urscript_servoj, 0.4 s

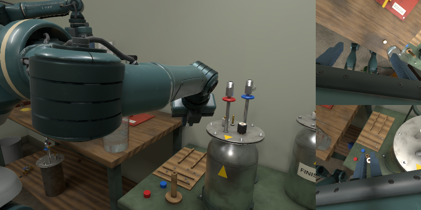R joints 91 133 -97 120 -67 51 -44, 270 -506 999, 63 23 -75, 35 -94 1, 10. L joints 119 12 -97 72 -63 98 -120, 484 27 1175, 0 0 -100, 0 -100 0, 110. Torso joints 413. Base. Camera -317 -609 1231, 91 31 -29, 32 -95 0
servoj([1.5877, 2.3224, -1.6930, 2.1014, -1.1630, 0.8941, -0.7685]) # right
rq_move(232) # right
servoj([2.0689, 0.2110, -1.6907, 1.2580, -1.1033, 1.7096, -2.0916]) # left
rq_move(0) # left
set_torso([0.413])
set_base([0.000, 0.000, 0.0000])

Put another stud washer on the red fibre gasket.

servoj([1.5812, 2.3124, -1.6152, 1.8627, -1.1274, 0.9569, -0.7548]) # right
rq_move(255) # right
servoj([2.0662, 0.2111, -1.6925, 1.2604, -1.1053, 1.7062, -2.0903]) # left
set_torso([0.415])
